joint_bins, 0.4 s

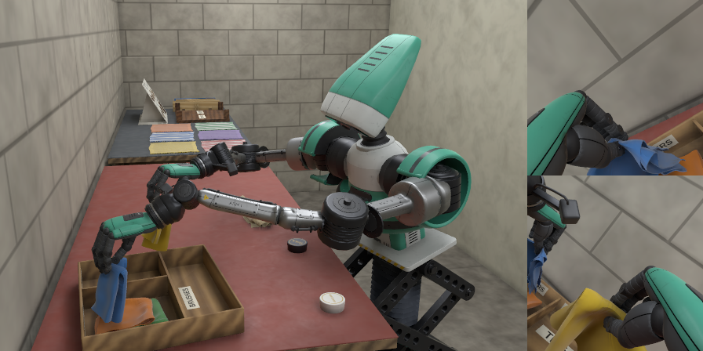R joints 77 61 -56 122 24 -58 61, 632 -183 205, 61 7 -79, 78 8 62, 0, tips 16 39 123, 20 55 125, 4 54 125, -13 49 122, -27 51 109. L joints 98 8 -71 49 39 -49 39, 810 9 159, 39 -6 -92, -90 16 -40, 0, tips 12 -39 125, 23 -50 125, 4 -52 128, -13 -48 122, -28 -49 109. Torso joints 159. Base. Camera 1017 1040 641, -47 -84 -28, -87 49 0

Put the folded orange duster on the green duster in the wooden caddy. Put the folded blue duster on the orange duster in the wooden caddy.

128 128 128 128 128 128 128 0 128 128 128 128 128 128 128 128 128 128 128 128 128 128 128 122 139 118 149 109 136 154 0 128 128 128 128 128 128 128 128 128 128 128 128 128 128 128 128 128 128 128
